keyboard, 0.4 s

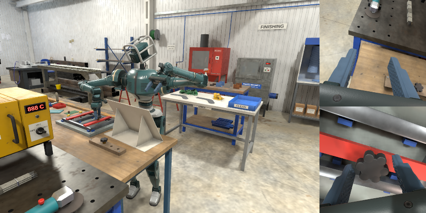R -490 525 1480, 0 100 0, -6 0 -100, 58. L -45 223 1085, -44 53 -72, -86 -2 51, 49. Base. Camera 619, 1 28 96, 100 -2 0

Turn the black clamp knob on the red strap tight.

R> q50
